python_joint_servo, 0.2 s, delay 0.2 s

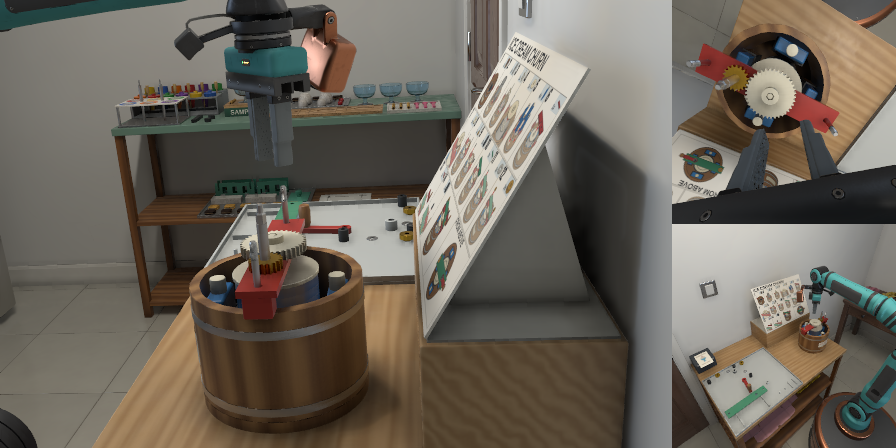R joints -14 -9 95 0 95 -43, 543 118 1096, 0 0 -100, -84 55 0, 34. Camera 930 -628 1284, -37 87 -32, 93 37 -7
arm.servo_j([-0.241, -0.156, 1.650, -0.002, 1.651, -0.753])
arm.gripper.move(0.034)

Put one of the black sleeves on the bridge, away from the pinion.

arm.servo_j([-0.485, -0.140, 1.714, 0.006, 1.567, -0.500])
